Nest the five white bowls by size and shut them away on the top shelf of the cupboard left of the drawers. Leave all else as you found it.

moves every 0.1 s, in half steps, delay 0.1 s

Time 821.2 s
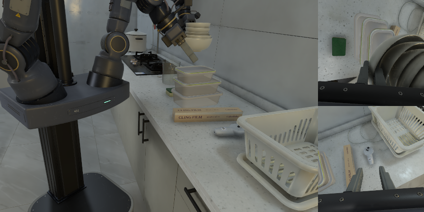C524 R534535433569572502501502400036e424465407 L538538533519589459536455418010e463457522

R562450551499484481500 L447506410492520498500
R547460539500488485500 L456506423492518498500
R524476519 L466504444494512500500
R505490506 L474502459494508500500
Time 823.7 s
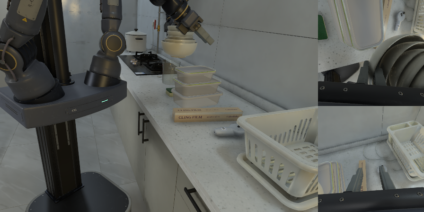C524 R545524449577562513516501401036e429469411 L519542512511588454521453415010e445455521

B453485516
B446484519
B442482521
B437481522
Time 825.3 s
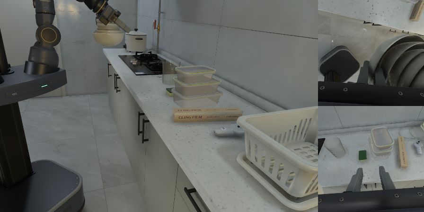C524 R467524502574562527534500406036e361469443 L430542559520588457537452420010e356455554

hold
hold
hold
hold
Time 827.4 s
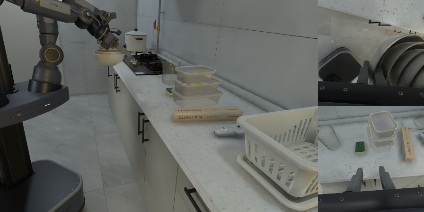C524 R468550502574562527534500406036e361493443 L431568559520588457537452420010e356479554

R496542499e502542501 L496534499e500542500
R496542499e502542501 L496536499e500542500
R496542499e502542501 L496536499e500542500
R496540499e502542501 L498534499e500542500
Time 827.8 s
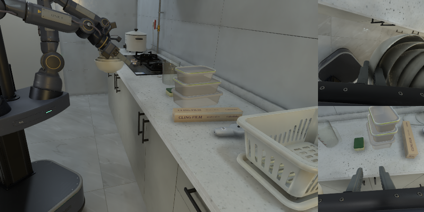C524 R468560501574562527534500406036e361502443 L431578559520588457537452420010e356488554

R496542499e502544501 L499534498e500542500
R496540499e502544501 L499534498e498544499
R498542499e502544501 L496536499e498544499
R498538499e502544501 L496534499e498542499
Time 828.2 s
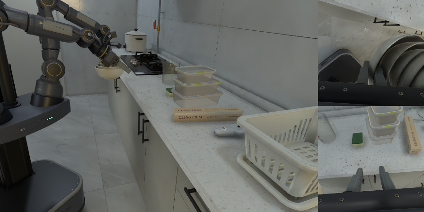C524 R468569501574562527534500406036e361512443 L431587559520588457537452420010e356498554

R496544499e502544501 L496536499e500544500
R496540499e501544498 L499534498e500542500
R496540499e502544501 L498534499e500542500
R498540499e502544501 L498534499e500544500
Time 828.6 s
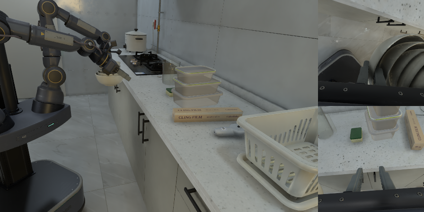C524 R468578502574562527534500406036e361521443 L431596559520588457537452420010e356507554

R498542499e502544501 L498534499e500542500
R496540499e502544501 L499534498e498542499
R496540499e500544500 L497534497e498542499
R498542499e502544501 L496536499e500544500
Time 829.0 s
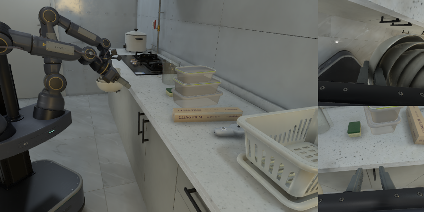C524 R468588501574562527534500406036e361531443 L431606559520588457537452420010e356517554

R498542499e502544501 L498536499e500542500
R498542499e502544501 L498536499e500542500
R496540499e500542500 L499534498e500542500
R496540499e500542500 L499534498e498542499
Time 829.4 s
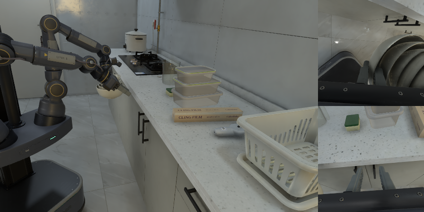C524 R468597502574562527534500406036e361540443 L431615559520588457537452420010e356526554

R496542499e502544501 L498536499e500542500
R498538499e502544501 L498532499e498542499
R498542499e502544501 L498534499e498544499
R498544499e502544501 L498536499e498544499
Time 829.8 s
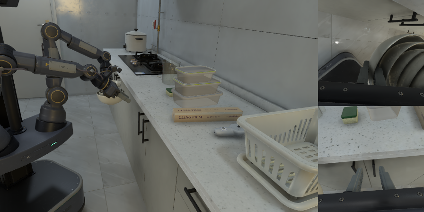C524 R468606501574562527534500406036e361549443 L431624559520588457537452420010e356535554

R498542499e502544501 L496536499e499542498
R496538499e501542498 L497532497e499542498
R496538499e501542498 L499532498e498542499
R498536499e500542500 L498530499e498542499
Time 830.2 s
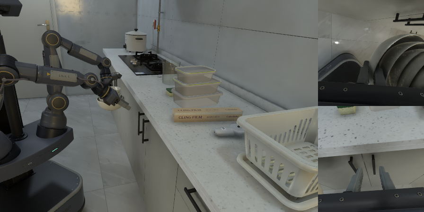C524 R468616501574562527534500406036e361559443 L431634559520588457537452420010e356545554

R498530499e500542500 L498524499e497542497
R498524499e501536498 L498518499e495536496
R498518499e501524498 L498512499e500524500
R498512499e502514501 L498506499e501512502
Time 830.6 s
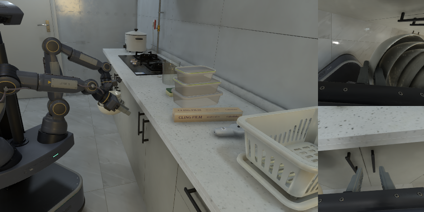C524 R468622501574562527534500406036e361568443 L431640559520588457537452420010e355554553

L499500498
hold
hold
hold
R498502499 L498496499
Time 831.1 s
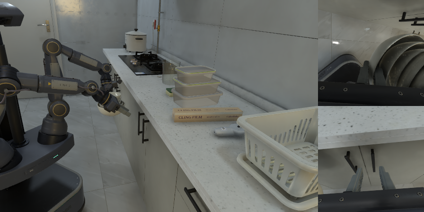C524 R468624501574562527534500406036e361569443 L431641559520588457537452420010e355555554

R498512499e500514500 L498506499e498514499
R498528499e500532500 L498522499e499532498
R496542499e500544500 L498536499e499544498
R496546499e502546501 L498542499e500546500
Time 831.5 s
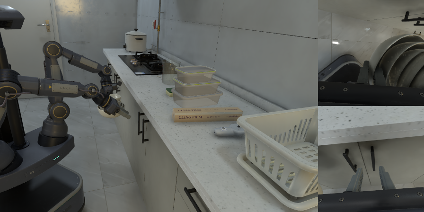C524 R468628501574562527534500406036e361572443 L431646559520588457537452420010e356558554

R498544499e502544501 L499538498e499544502
R498536499e502544501 L499530498e496542499
R498520499e500526500 L498512499e498526499
hold
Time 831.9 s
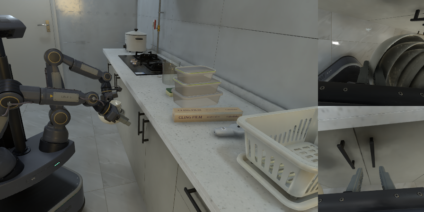C524 R468638501574562527534500406036e361582443 L431655559520588457537452420010e356568554

hold
hold
hold
R500500500 L499496498
